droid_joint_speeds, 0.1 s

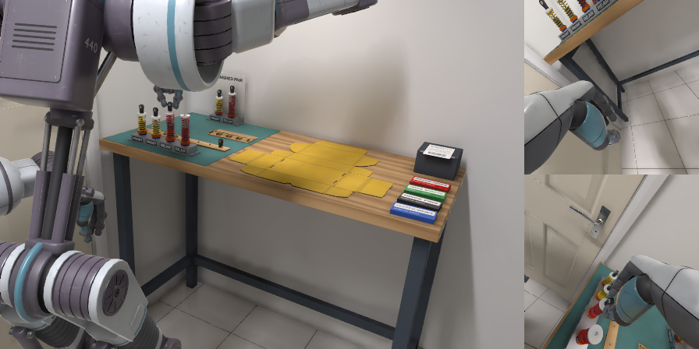R joints 127 35 -113 117 86 -36 11, 591 59 1006, 0 -1 -100, 30 95 -1, 10, tips 22 36 153, 23 80 155, 9 54 93. L joints -22 25 -17 140 -16 -58 36, 273 169 688, 0 0 -100, -100 0 0, 20, tips 22 -38 153, 30 -78 154, 6 -78 154. Torso joints 476. Base. Camera -753 -479 1333, 92 16 -36, 19 -98 6

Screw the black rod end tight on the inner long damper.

[-0.59, 0.06, 0.67, -0.32, 0.84, -0.59, -1.77, 0.91, 0.000, 0.000, 0.000, 0.000, 0.000, 0.000, 0.000, 0.000, 0.000, 0.01, 0.00, 0.00, -0.01, 0.00, -0.01, 0.00, 0.83, 0.000, 0.000, 0.000, 0.000, 0.000, 0.000, 0.000, 0.000, 0.000, 0.001, 0.000, 0.000, 0.00]
